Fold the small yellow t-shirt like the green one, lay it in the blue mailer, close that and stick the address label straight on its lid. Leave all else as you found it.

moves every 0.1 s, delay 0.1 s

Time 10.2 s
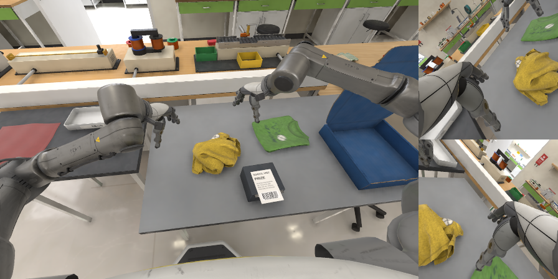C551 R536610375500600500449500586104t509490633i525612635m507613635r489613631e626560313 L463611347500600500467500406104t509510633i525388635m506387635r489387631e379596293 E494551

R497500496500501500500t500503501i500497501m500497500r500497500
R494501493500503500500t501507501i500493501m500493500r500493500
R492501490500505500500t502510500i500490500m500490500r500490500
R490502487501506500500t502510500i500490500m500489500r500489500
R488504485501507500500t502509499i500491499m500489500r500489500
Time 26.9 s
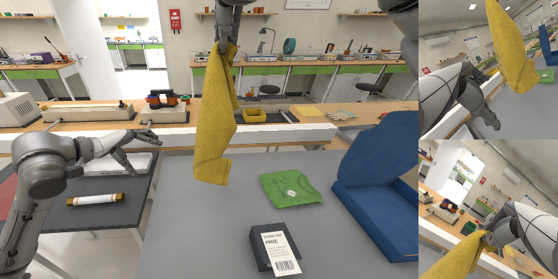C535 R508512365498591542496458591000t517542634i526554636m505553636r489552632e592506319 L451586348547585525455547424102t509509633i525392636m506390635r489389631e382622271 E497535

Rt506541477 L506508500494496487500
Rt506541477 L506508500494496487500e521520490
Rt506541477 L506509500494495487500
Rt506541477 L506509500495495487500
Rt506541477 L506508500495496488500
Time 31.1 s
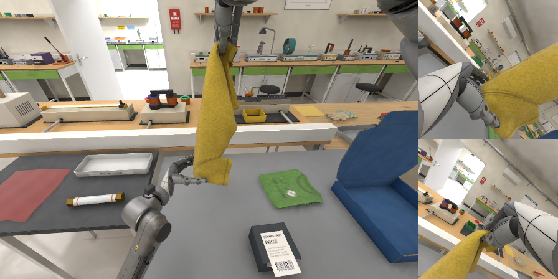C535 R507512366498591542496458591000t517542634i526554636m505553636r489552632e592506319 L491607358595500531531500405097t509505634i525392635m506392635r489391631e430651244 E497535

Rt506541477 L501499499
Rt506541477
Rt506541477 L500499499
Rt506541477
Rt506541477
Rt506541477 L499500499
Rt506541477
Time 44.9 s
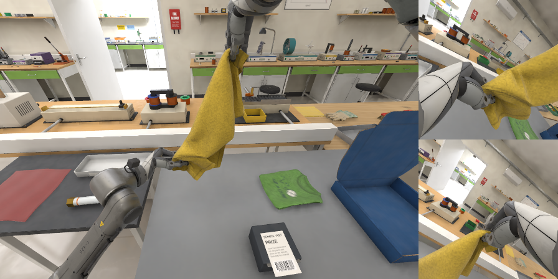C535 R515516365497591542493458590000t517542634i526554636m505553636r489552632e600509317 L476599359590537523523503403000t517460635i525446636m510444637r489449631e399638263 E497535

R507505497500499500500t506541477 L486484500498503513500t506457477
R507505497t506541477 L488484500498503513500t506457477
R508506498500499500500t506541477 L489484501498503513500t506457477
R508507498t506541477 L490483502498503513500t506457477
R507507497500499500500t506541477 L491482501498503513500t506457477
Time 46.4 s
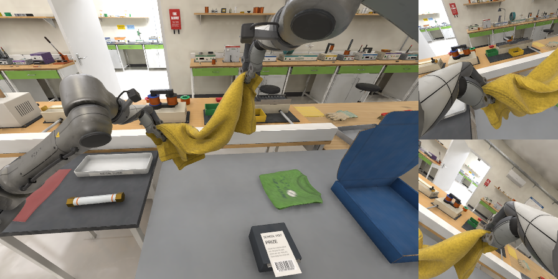C535 R525529363494591542487458590000t517542634i526554636m505553636r489552632e614518312 L462574362546589504506501400000t517460635i525446636m510444637r489449631e376584300 E497535

R504509496500498500500t506541477 L501480501505508506500t506457477
R505510496500498500500t506541477 L501479501507510504500t506457477
R504510496500498500500t506541477 L501478501507511503500t506457477
R504511496500497500500t506541477 L501477501506510503500t506457477
R504512497t506541477 L502476502507510503500t506457477
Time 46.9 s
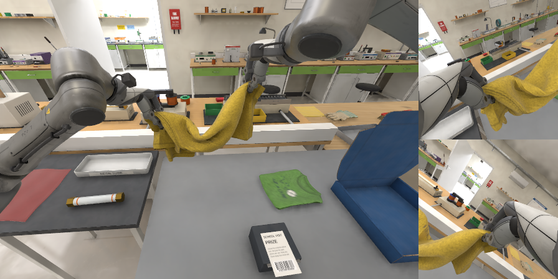C535 R527535362493591542484458589000t517542634i526554636m505553636r489552632e618522310 L462563363537593506488511401000t517460635i525446636m510445637r489449631e377574304 E497535

R504513497500498500500t506541477 L503475502507511503500t506457477
R504513496500497500500t506541477 L503475502507511504500t506457477
R504514495t506541477 L503473502507510504500t506457477
R504514496500498500500t506541477 L504472501507510503500t506457477
R503515496500497500500t506541477 L504472501507511503500t506457477
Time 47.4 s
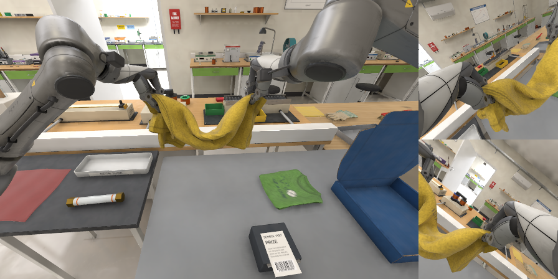C536 R529543360491591541480458588000t517542634i526554636m505553636r489552632e623526307 L464549365532594511468522408000t517460635i525446636m510445637r489449631e377566307 E497535

R503515496t506541477 L505472502507511503500t506457477
R503516495500498500500t506541477 L506472502507510503500t506457477
R503516495500497500500t506541477 L506471503507510504500t506457477
R503517495500497500500t506541477 L507470502506510504500t506457477
R503517496500498500500t506541477 L508469502507510503500t506457477
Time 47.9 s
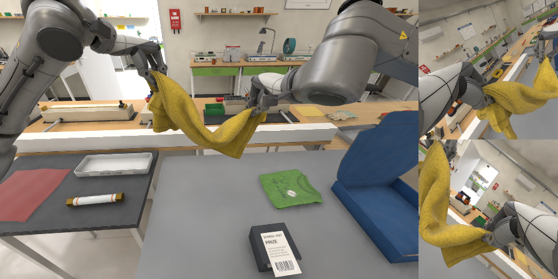C536 R530552358489591541476458587000t517542634i526554636m505553636r489552632e627531304 L467534368528595517448530420000t517460635i525446636m510445637r489449631e381556311 E497535

R502517496500498501500t506541477 L508469502507510503500t506457477
R501515496500498500500t506541477 L508472502506509503500t506457477
R501513496500498500500t506541477 L508476502505508503500t506457477
R501510496t506541477 L506481501504506502500t506457477
R501506497500499500500t506541477 L504487500503504501500t506457477
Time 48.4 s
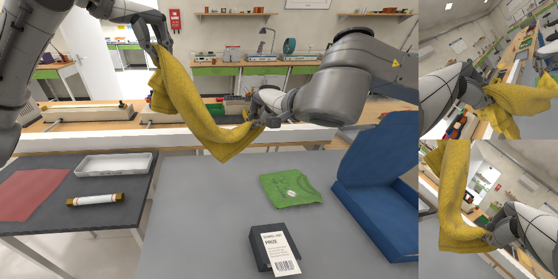C536 R531561357488591540473458586000t517542634i526554636m505553636r489552632e630535301 L471519370525594522433534433000t517460635i525446636m510445637r489449631e387546315 E497535

Rt506541477 L501494499502502500500t506457477
Rt506541477 Lt506457477
Rt506541477 L499499498t506457477
Rt506541477 Lt506457477
Rt506541477 Lt506457477
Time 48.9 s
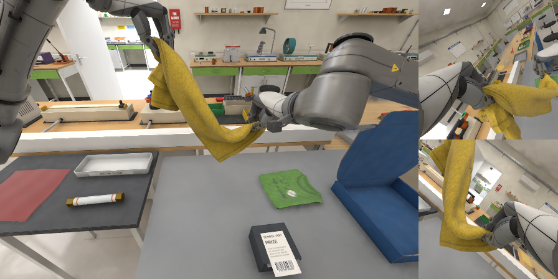C536 R532562357488591540472458586000t517542634i526554636m505553636r489552632e631536300 L472517370525594524432535436000t517460635i525446636m510445637r489449631e389544316 E497535

Rt506541477 Lt506457477
R499499499t506541477 Lt506457477
R498499499t506541477 Lt506457477
Rt506541477 L499499498t506457477
Rt506541477 Lt506457477
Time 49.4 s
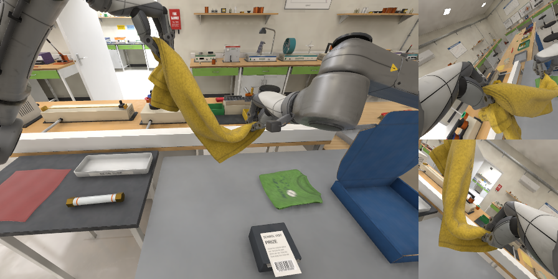C536 R531562357487591540472458586000t517542634i526554636m505553636r489552632e631536301 L472517370525594524432535436000t517460635i525446636m510445637r489449631e389544316 E497535

Rt506541477 Lt506457477
Rt506541477 Lt506457477
Rt506541477 Lt506457477
Rt506541477 Lt506457477
Rt506541477 Lt506457477
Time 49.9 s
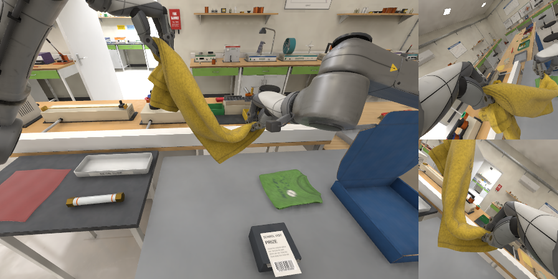C536 R531562357487591540472458586000t517542634i526554636m505553636r489552632e631536301 L472517370525594524432535436000t517461635i526446636m510444637r489449631e388544316 E497535

Rt506541477 Lt506457477
Rt506541477 Lt506457477
Rt506541477 Lt506457477
Rt506541477 Lt506457477
Rt506541477 Lt506457477
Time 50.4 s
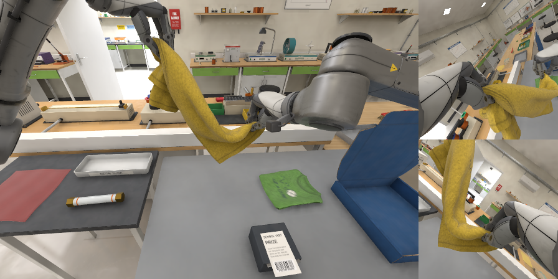C536 R531562357487591540472458586000t517542634i526554636m505553636r489552632e631536301 L472517370525594524432535436000t517461635i526446636m510444637r489449631e388544316 E497535

Rt506541477 Lt506457477
Rt506541477 Lt506457477
Rt506541477 Lt506457477
Rt506541477 Lt506457477
Rt506541477 Lt506457477
Rt505541478m500486492 Lt506457477
Rt503527487i495487494m501497496r500509502 Lt506457477
R501499499t498496498i500516502m502521501r499523502 Lt506457477
Rt495470500i501537501m500532500r500542501 Lt506457477
R502499498t494462501i500534500m500536500r500532499 Lt506457477
R502499498t495468501i499521498m499523499r501518498 Lt506457477
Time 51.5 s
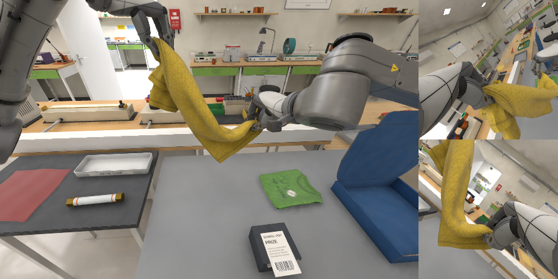C536 R532562357488591540472458586016t517538633i525569638m507570636r488574634e631536300 L472517370525594524432535436000t517461635i526446636m510444637r489449631e388544316 E497535

R502499499t498487499i499509497m500511499r500506498 Lt506457477
R502499499i500504499 Lt506457477
R503499499t500501500 Lt506457477
R503499499i500501500 Lt506457477
R503499499 Lt506457477
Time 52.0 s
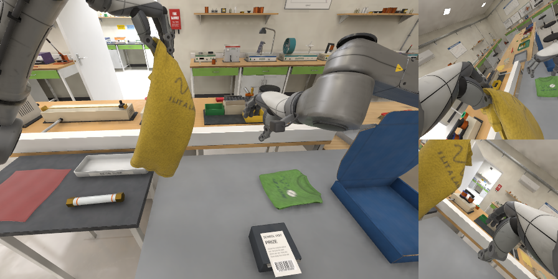C536 R533562357487591540472458586070t512508634i525594636m507593635r489594632e633536299 L472517370525594524432535436000t517461635i526446636m510444637r489449631e388544316 E497535

R502499498 Lt506457477
R502499498 Lt506457477
R501499499500499501500 Lt506457477
R501500499 Lt506457477
R500500499500500500500 Lt506457477
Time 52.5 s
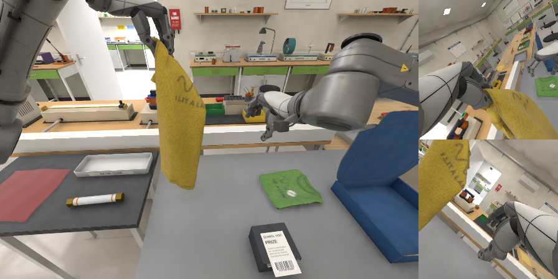C536 R535562357487591540472458586069t512508634i525594635m507594635r489594632e634536297 L472517370525594524432535436000t517461635i526446636m510444637r489449631e388544316 E497535

R500499498 Lt506457477
Lt506457477
Lt506457477
Lt506457477
Lt506457477
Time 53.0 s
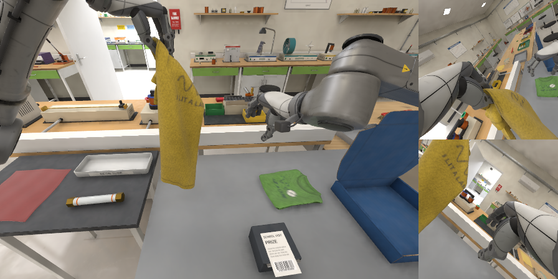C536 R535562357487591540472458586069t512508634i525594635m507594635r489594632e634536297 L472517370525594524432535436000t517461635i526446636m510444637r489449631e388544316 E497535

R499499499 Lt506457477
Lt506457477
Lt506457477
Lt506457477
Lt506457477
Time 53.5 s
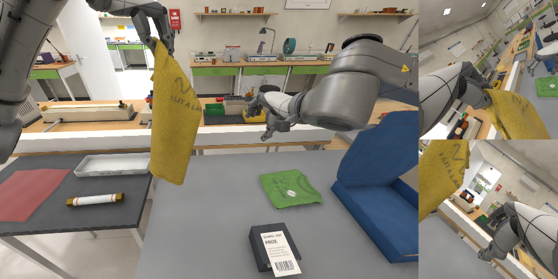C536 R535562357487591540472458586069t512508634i525594635m507594635r489594632e634536297 L472517370525594524432535436000t517461635i526446636m510444637r489449631e388544316 E497535

Lt506457477
Lt506457477
Lt506457477
Lt506457477
Lt506457477
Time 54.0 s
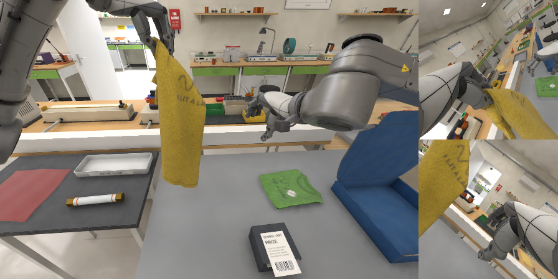C536 R535562357487591540472458586069t512508634i525594635m507594635r489594632e634536297 L472517370525594524432535436000t517461635i526446636m510444637r489449631e388544316 E497535

Lt506457477
Lt506457477
Lt506457477
Lt506457477
Lt506457477
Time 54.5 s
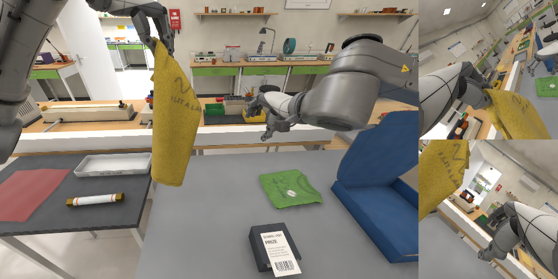C536 R535562357487591540472458586069t512508634i525594635m507594635r489594632e634536297 L472517370525594524432535436000t517461635i526446636m510444637r489449631e388544316 E497535

Lt506457477
Lt506457477
Lt506457477
Lt506457477
Lt506457477
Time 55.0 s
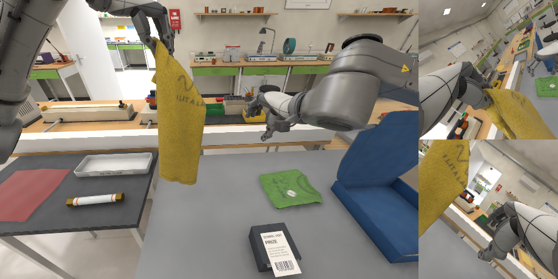C536 R535562357487591540472458586069t512508634i525594635m507594635r489594632e634536297 L472517370525594524432535436000t517461635i526446636m510444637r489449631e388544316 E497535

Lt506457477
Lt506457477
Lt506457477
Lt506457477
Lt506457477
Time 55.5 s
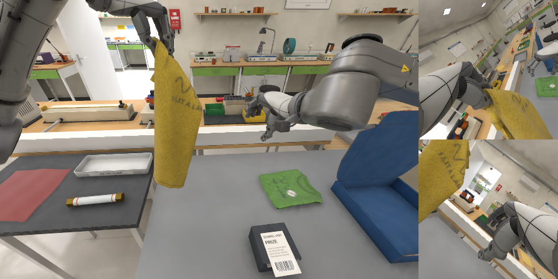C536 R535562357487591540472458586069t512508634i525594635m507594635r489594632e634536297 L472517370525594524432535436000t517461635i526446636m510444637r489449631e388544316 E497535

Lt506457477
Lt506457477
Lt506457477
Lt506457477
Lt506457477
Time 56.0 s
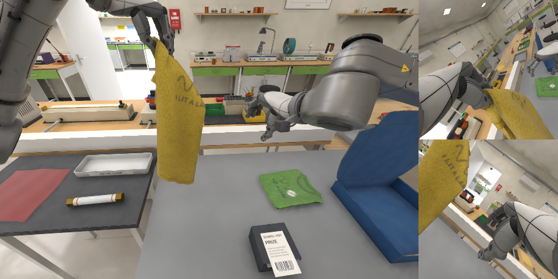C536 R535562357487591540472458586069t512508634i525594635m507594635r489594632e634536297 L472517370525594524432535436000t517461635i526446636m510444637r489449631e388544316 E497535

Lt506457477
Lt506457477
Lt506457477
Lt506457477
Lt506457477
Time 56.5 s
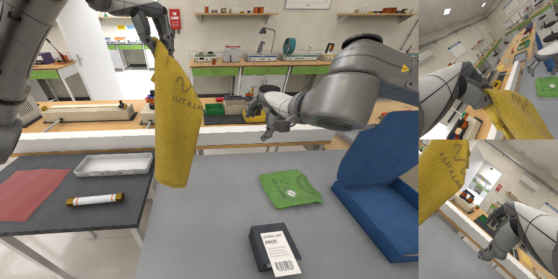C536 R535562357487591540472458586069t512508634i525594635m507594635r489594632e634536297 L472517370525594524432535436000t517461635i526446636m510444637r489449631e388544316 E497535

Lt506457477
Lt506457477
Lt506457477
Lt506457477
Lt506457477
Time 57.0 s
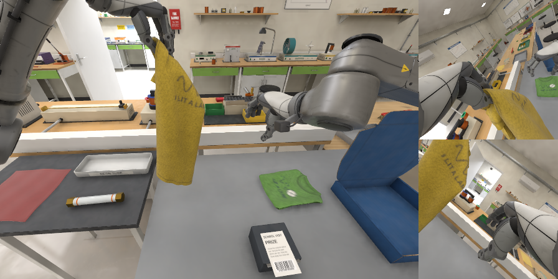C536 R535562357487591540472458586069t512508634i525594635m507594635r489594632e634536297 L472517370525594524432535436000t517461635i526446636m510444637r489449631e388544316 E497535

Lt506457477
Lt506457477
Lt506457477
Lt506457477
Lt506457477
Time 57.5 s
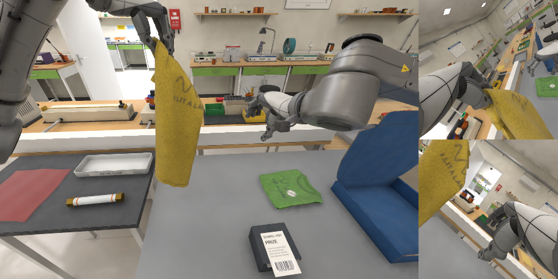C536 R535562357487591540472458586069t512508634i525594635m507594635r489594632e634536297 L472517370525594524432535436000t517461635i526446636m510444637r489449631e388544316 E497535

Lt506457477
Lt506457477
Lt506457477
Lt506457477
Lt506457477
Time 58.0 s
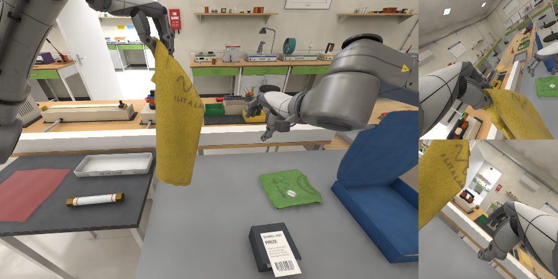C536 R535562357487591540472458586069t512508634i525594635m507594635r489594632e634536297 L472517370525594524432535436000t517461635i526446636m510444637r489449631e388544316 E497535

Lt506457477
Lt506457477
Lt506457477
Lt506457477
Lt506457477
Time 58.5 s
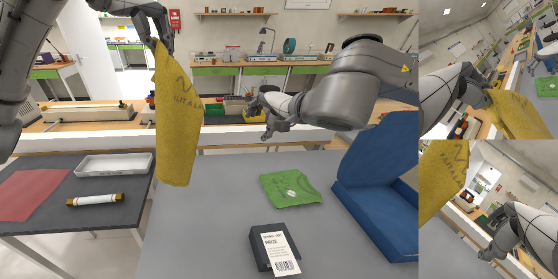C536 R535562357487591540472458586069t512508634i525594635m507594635r489594632e634536297 L472517370525594524432535436000t517461635i526446636m510444637r489449631e388544316 E497535

Lt506457477
Lt506457477
Re499488497 Lt506457477
Re499476493 Lt506457477
Re498472491 Lt506457477
Re497472491 Lt506457477
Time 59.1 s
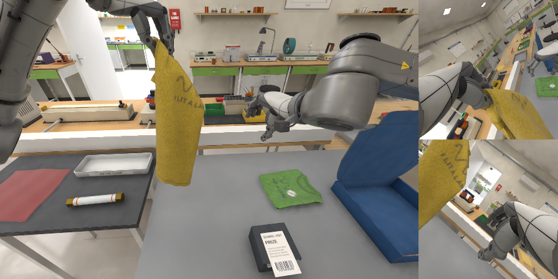C536 R535562357487591540472458586069t512508634i525594635m507594635r489594632e634530295 L472517370525594524432535436000t517461635i526446636m510444637r489449631e388544316 E497535

Re496473492 Lt506457477
Re495474493 Lt506457477
Re494475493 Lt506457477
Re493476493 Lt506457477
Re492476493 Lt506457477
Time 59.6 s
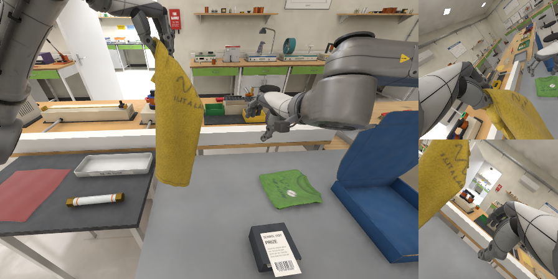C536 R535562357487591540472458586069t512508634i525594635m507594635r489594632e632515290 L472517370525594524432535436000t517461635i526446636m510444637r489449631e388544316 E497535

Re491476494 Lt506457477
Re490476494 Lt506457477
Re489476494 Lt506457477
Re487475495 Lt506457477
Rt500498500i500502500m500502500r500502500e487476495 Lt506457477
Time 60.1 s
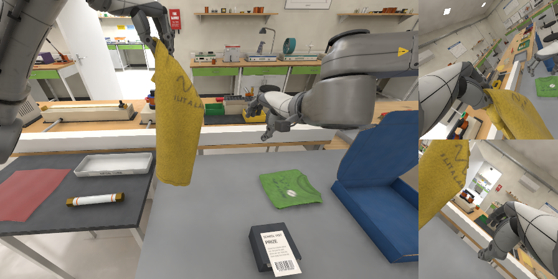C536 R535562357486590540472457586069t512508634i525594635m507594635r489594632e627502285 L472517370525594524432535436000t517461635i526446636m510444637r489449631e388544316 E497535

R499499499500499500500t499495500i500505500m500505500r500505500 L499499497500502501500t506457477
R499498500500497500500t499491500i500509500m500509500r500508500 L499499496500505501500t506457477
R499498501500496500500t499492500i500508500m500508500r500508500 L500499496500507501500t506457477
R499498502501495501500 L500500495500509502500t506457477
R498497503501493501500 L499499494500511502500t506457477
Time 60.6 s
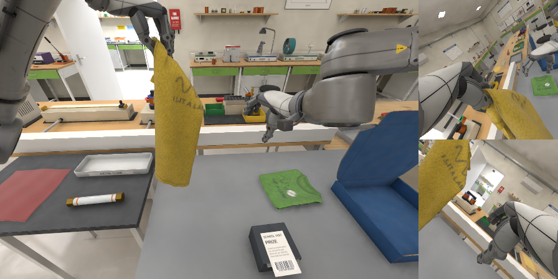C535 R534562357484590540468457585087t510500634i525603635m507602635r488603632e625497283 L472517369525594522426533442000t517461635i526446636m510444637r489449631e389544316 E497535

R498497503501492501500 L499499493500512502500t506457477
R498498502501493501500e502501498 L498499493500513502500t506457477
R498497503501493501500 L498499493500513502500t506457477
R497497503501492501500 L498499493500512502500t506457477
R497497503501492502500 L499500493500512503500t506457477
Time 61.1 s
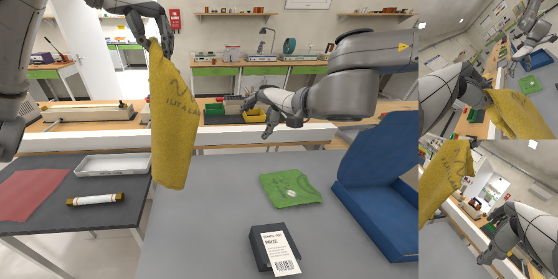C535 R533561360478589539457455578089t510499634i525603635m507603635r488604632e627498281 L471518366526595516413530460000t517461635i525446636m510444637r489449631e390544317 E497535

R498498502501493502500 L499500493500513503500t506457477
R498497502501493502500 L499499493500513502500t506457477
R498497502501492501500 L498499493499512502500t506457477
R497497503501492501500e492490502 L498500493499512503500t506457477
R494500502500491501500e482478503 L498500493500512503500t506457477
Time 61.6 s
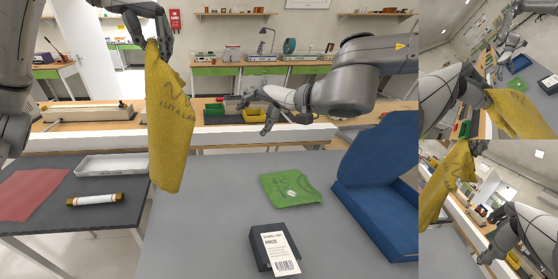C536 R531560362470588536447453570089t510499634i525603635m507603635r488604632e628498280 L470518362525596510405526482000t517461635i525446636m510444637r489449631e393543318 E497535

R496498503501492502500e473468501 L498499493500513502500t506457477
R499495504503494502500e474470500 L498499493500513502500t506457477
R499496504502493501500e479479502 L499499493500512503500t506457477
R498497503501492501500 L499500493500512503500t506457477
R497495505500493501500 L500500493500513503500t506457477e507493502
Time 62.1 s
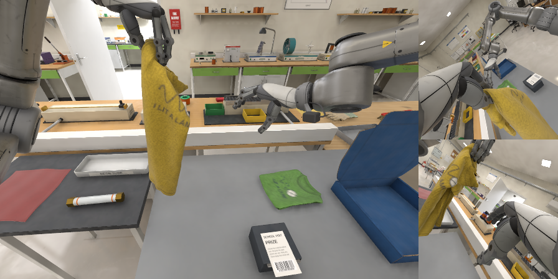C535 R530559364462586534438449560089t510499634i525603635m507603635r488604632e618486280 L470518359522598505402521505000t517461635i525446636m510444637r489449631e397541320 E497535

R497497504500493500500 L500499494500513503500t506457477e503488499
R497497503501493500500 L498499494500512502500t506457477e500484498
R497497503501493501500 L498499492500512502500t506457477e499483497
R498497503502493501500 L499500492500512503500t506457477e502485498
R498497503502493501500 L499499493500512503500t506457477e506486500
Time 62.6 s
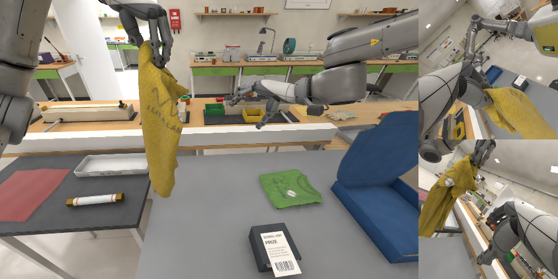C536 R528558366457585529431448551089t510499634i525603635m507603635r488604632e613483282 L469519356518598500406517528000t517461635i525446636m510444637r489449631e398535320 E497535

R498498503501492501500 L500499493500513502500t506457477e509491502
R497497504501492501500 L499499493500513502500t506457477e508490501
R497497504501493501500 L499500493500512503500t506457477e507488500
R497497503501493502500 L499499493500512503500t506457477e509489501
R498497502501492502500 L499500493500512502500t506457477e509490502
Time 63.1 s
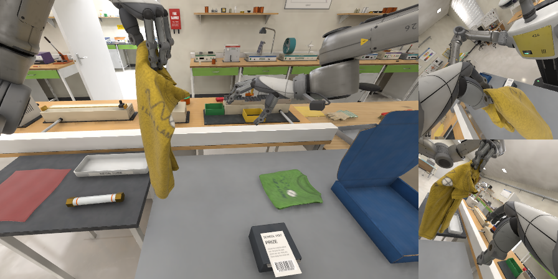C536 R527556369451584524426446539089t510499634i525603635m507603635r488604632e611484286 L469519352513599497414513550000t517461635i525446636m509444637r489449631e400528319 E497535

R498497503501492501500 L499500493500513503500t506457477e509489500
R497498503501493501500 L499500493500512503500t506457477m496516491e510490502
R497498503501494501500 L499499493500511502500t506457477e509490501
R498497502501494501500 L499499493500510502500t506457477e505486497
R498498501501495501500 L499499494500508502500t506457477e504483496
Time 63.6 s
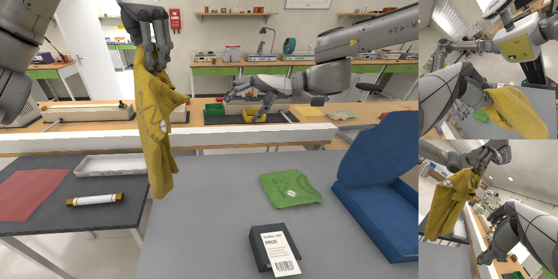C536 R525555371447582518422443528089t510499634i525603635m507603635r488604632e609486291 L468520349508600494427510568000t517461635i525446636m506445637r489449631e403522319 E497535

R498498500500497500500 L499499495500506501500t506457477e503486496
R499498500500498500500 Lt506457477e503493499
Lt506457477
Lt506457477
Lt506457477
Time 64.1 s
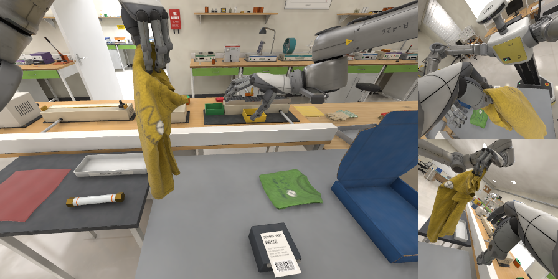C536 R525555371445582516421443524089t510499634i525603635m507603635r488604632e608487294 L468520348506600494432509573000t517461635i525446636m505445637r489449631e404517317 E497535

Lt506457477
Lt506457477
R499499498 Lt506457477
Lt506457477
Lt506457477
Lt506457477
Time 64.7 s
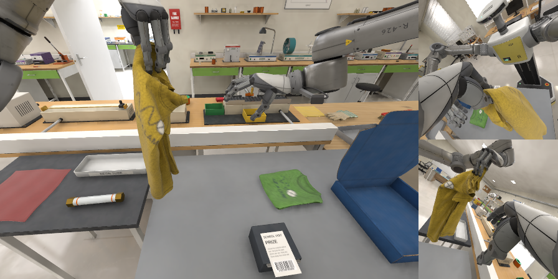C536 R525555371445582516421443524089t510499634i525603635m507603635r488604632e608487294 L468520348506600494432509573000t517461635i525446636m505445637r489449631e403517317 E497535

Lt506457477
Lt506457477
Lt506457477
Lt506457477
Lt506457477
R498501498501500500500t500502500i500496500m500496500r500498500 Lt506457477
R496503496503499499500t501505500i500493500m500493500r500494500 Lt506457477
R492507493506497499500t501508500i500490500m500490500r500491500 Lt506457477
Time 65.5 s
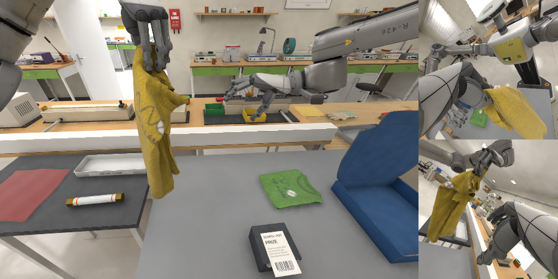C536 R524555371445582517421443523088t510499634i525603635m507603635r488604632e608488294 L468520348506600494432509573000t517461635i525446636m505445637r489449631e403517317 E497535

R489510491508496499500t502510500i500489500m500489500r500489500 Lt506457477
R486513490510496498500t502510500i500489500m500489500r500489500 Lt506457477
R485514489511495497500t502510500i500489500m500489500r500489500 Lt506457477
R484515488512494498500t502510500i500495500m500495500r500490500 Lt506457477
R483516488512494498500t501508500i500495500m500495500r500495500 Lt506457477
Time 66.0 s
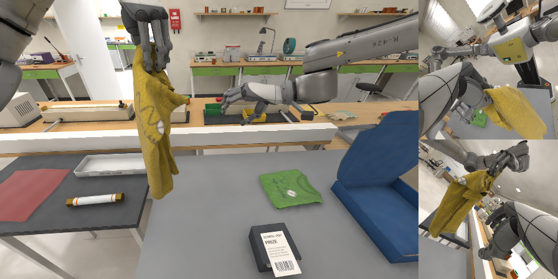C536 R518561367447581526418443508058t512513634i525586635m507586635r489588632e610491296 L468520348506600494432509573000t517461635i525446636m505445637r489449631e403517317 E497535

R483516488512494498500t500503500i500497500m500498500r500496500 Lt506457477
R483516487512494498500t501515497i499488498m500493498 Lt506457477
R484516487512494498500t500501500i500499500m500498500 Lt506457477
R484516488512494498500t500507499i500496500m500497500 Lt506457477
R483516488512494498500t499494501i500505501m500502501 Lt506457477
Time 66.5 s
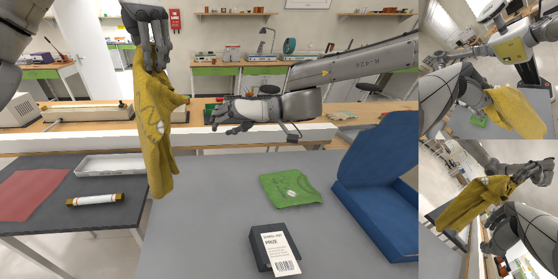C536 R509571362446576538416447486035t515527633i524576634m507579634r489581632e612499301 L468520348506600494432509573000t517461635i525446636m505445637r489449631e404517317 E497535

R483516488512494498500 Lt506457477
R484516488512494498500i500503500 Lt506457477
R484517488512494498500 Lt506457477
R484517488512494498500 Lt506457477
R484516488512494498500 Lt506457477
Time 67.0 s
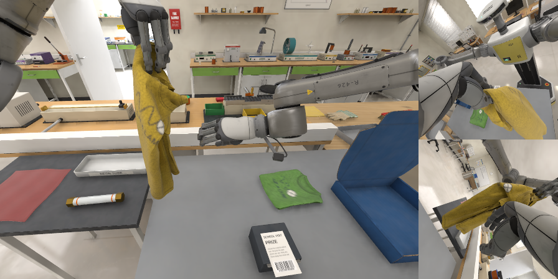C536 R500580357445568548417457466043t514521634i525580635m507581635r489581632e612509308 L468520348506600494432509573000t517461635i525446636m505445637r489449631e404517317 E497535

R484516488512494498500 Lt506457477
R484517488511495498500 Lt506457477
R484517489512495498500 Lt506457477
R484517488512494497500 Lt506457477
R485516489511494497500 Lt506457477
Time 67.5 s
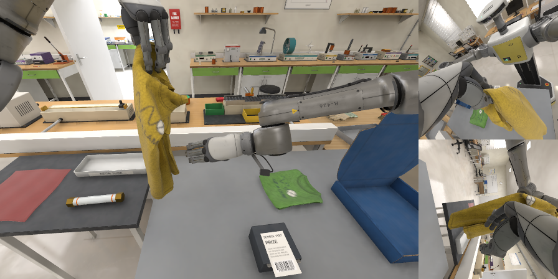C536 R491589351442559557420470448044t514521634i525580635m507581635r489581632e611522315 L468520348506600494432509573000t517461635i525446636m505445637r489449631e404517317 E497535

R486514490510495498500 Lt506457477
R488511491509496499500 Lt506457477
R492508493507497499500 Lt506457477
R495505494504498499500 Lt506457477
Lt506457477
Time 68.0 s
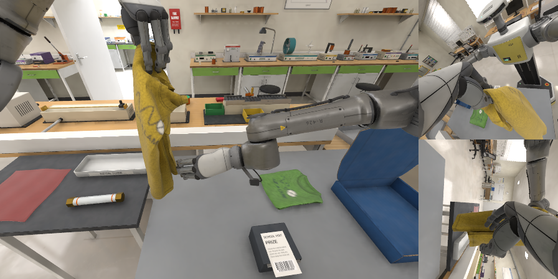C536 R484596347439550561424484437044t514521634i525580635m507581635r489581632e608531320 L468520348506600494432509573000t517461635i525446636m505445637r489449631e404517317 E497535

Lt506457477
Lt506457477
Lt506457477
R499501501 Lt506457477
R496502503 Lt506457477
R493504505 Lt506457477
